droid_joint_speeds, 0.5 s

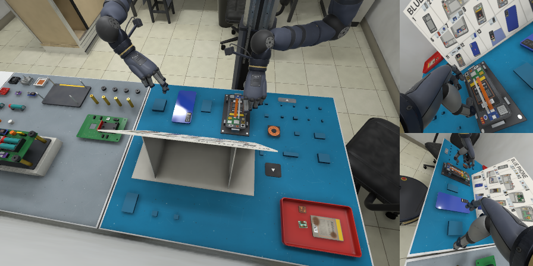R joints -17 53 2 107 85 -69 -68, 352 -333 113, 0 1 -100, 29 96 1, 94, tips 15 -8 124, 24 101 126, 6 102 125, -10 40 66, -21 39 60. L joints -9 10 -50 114 -32 -79 59, 336 20 60, 2 -3 -100, -99 -13 -2, 32, tips 16 -15 107, 16 -79 108, 6 -44 74, -10 -41 66, -22 -39 59. Torso joints 843. Base. Camera 803 6 649, -46 -18 -87, -27 96 -5

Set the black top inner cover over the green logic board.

[0.00, 0.00, 0.01, 0.00, 0.01, 0.00, -0.01, 0.01, 0.000, 0.000, 0.000, 0.000, 0.000, 0.000, 0.000, 0.000, 0.000, 0.000, 0.000, 0.000, 0.000, 0.000, 0.000, 0.18, 0.30, 0.43, 0.05, 0.59, 0.15, -0.25, 0.68, -0.002, -0.001, 0.001, 0.000, 0.000, 0.000, 0.000, 0.000, 0.000, 0.000, 0.000, 0.000, 0.000, 0.000, 0.000, -0.001, 0.000, 0.000, 0.000]
